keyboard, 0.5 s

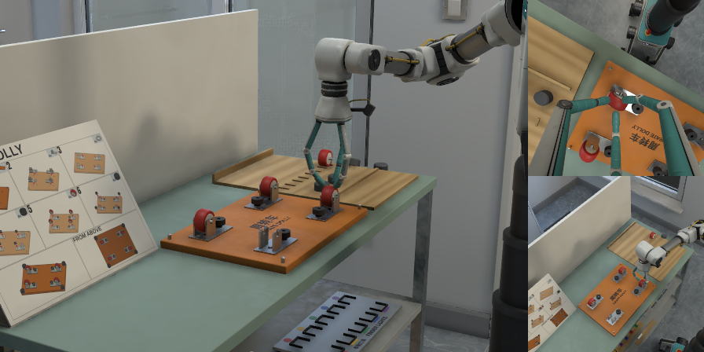R 159 547 1880, 0 100 0, -51 0 -86, 26, tips 0 -19 200, 17 10 200, -17 10 200. Base. Camera 636, 0 27 96, 100 0 0

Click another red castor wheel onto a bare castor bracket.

> a1 r1 s2 x26 thumb 0 9 -3 index -9 -5 -3 middle 10 -5 -3
